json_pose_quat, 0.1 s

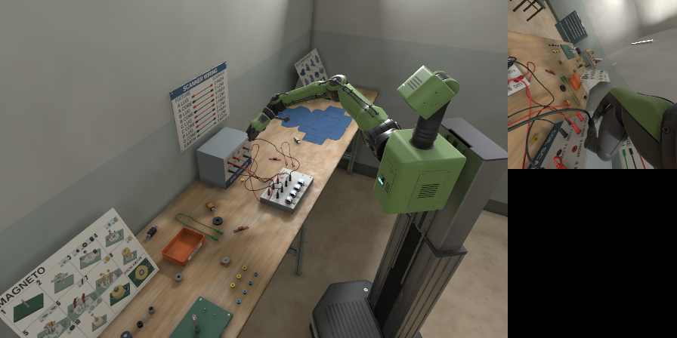R 510 -552 233, 52 -10 -85, 54 81 23, 1, tips 18 35 106, 19 57 108, 6 45 62, -10 43 56. Base. Camera 645 751 1059, -9 -79 -61, -99 12 -1
{"arm": {"position": [0.510, -0.552, 0.233], "rotation": [0.271, 0.306, 0.912, 0.038], "gripper": 0.001, "thumb": [0.018, 0.035, 0.106], "index": [0.019, 0.057, 0.108], "middle": [0.006, 0.045, 0.062], "ring": [-0.010, 0.043, 0.056]}, "base": [0.000, 0.000, 0.000]}

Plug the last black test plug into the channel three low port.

{"arm": {"position": [0.523, -0.553, 0.232], "rotation": [0.293, 0.282, 0.914, -0.011], "gripper": 0.000, "thumb": [0.021, 0.054, 0.094], "index": [0.023, 0.039, 0.095], "middle": [0.006, 0.044, 0.063], "ring": [-0.010, 0.042, 0.056]}}
